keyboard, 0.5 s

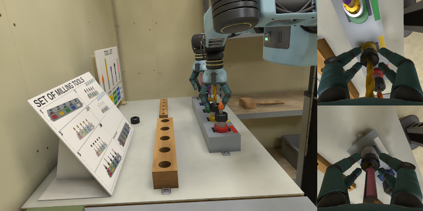R 195 260 1105, 0 100 0, 80 0 -60, 36, tips 19 -26 131, 19 26 131, -19 27 131, -19 -27 131. L 188 258 806, 0 100 0, 95 0 -30, 37, tips 19 26 131, 19 -27 131, -19 -27 131, -19 27 132. Base. Camera 376, -3 29 96, 100 9 0

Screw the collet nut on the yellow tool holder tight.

R> e3 x15 thumb 0 9 1 index 0 -8 0 middle 0 -7 0 ring 0 6 0 L> e3 x15 thumb 0 -8 0 index 0 9 0 middle 0 7 0 ring 0 -8 0
